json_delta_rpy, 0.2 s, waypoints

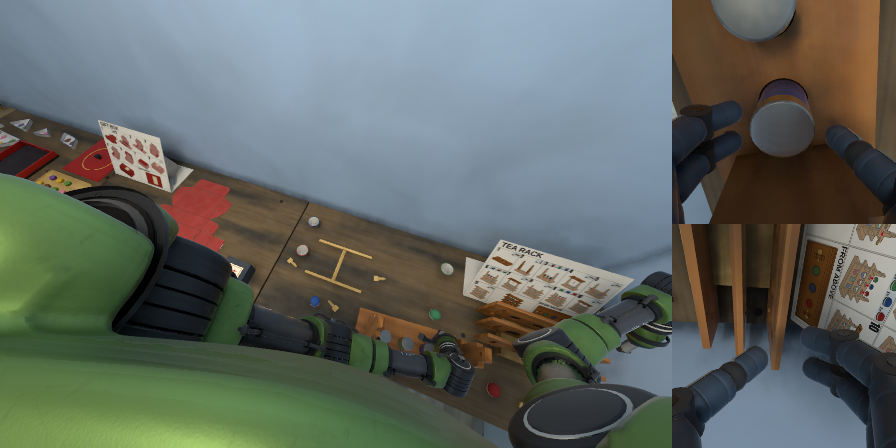R 431 -720 1028, 14 -21 -97, 98 17 11, 22, tips 0 -20 145, 12 20 147, -12 20 146. L 229 -292 859, -2 1 -100, 98 -20 -2, 56, tips 0 37 146, 12 -36 146, -12 -36 147. Base. Camera 97 18 1770, 48 17 -86, 33 -94 0

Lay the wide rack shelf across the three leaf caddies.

{"right": {"position": {"x": -0.1, "y": 0.3, "z": 0.3}, "grip": 0.19, "thumb": {"thumb_x": 0.0, "thumb_y": -1.3, "thumb_z": 0.5}, "index": {"index_x": 0.0, "index_y": 0.1, "index_z": 0.2}, "middle": {"middle_x": 0.0, "middle_y": 0.2, "middle_z": 0.1}}, "left": {"position": {"x": 5.3, "y": 1.2, "z": 53.0}, "rotation": {"roll": -2.5, "pitch": 0.6, "yaw": 3.8}, "thumb": {"thumb_x": 0.0, "thumb_y": -0.1, "thumb_z": 0.0}, "index": {"index_x": 0.0, "index_y": -0.4, "index_z": 0.0}, "middle": {"middle_x": 0.0, "middle_y": 0.0, "middle_z": 0.1}}}
